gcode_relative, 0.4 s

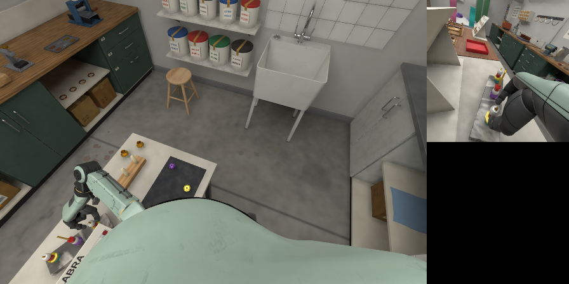R 425 416 103, -26 -5 -97, -22 98 0, 18, tips 19 30 149, 20 82 150, 8 53 88, -13 48 80. Base. Camera 98 -23 953, 53 -18 -83, -32 -95 0

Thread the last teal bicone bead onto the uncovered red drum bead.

G91 G1 X0.4 Y-2.4 Z34.1 A0.0 B-0.1 C-0.3 S24.2
M100 (thumb) -0.7 -3.7 0.2
M100 (index) -0.4 3.6 -0.4
M100 (middle) 0.1 -0.3 0.9
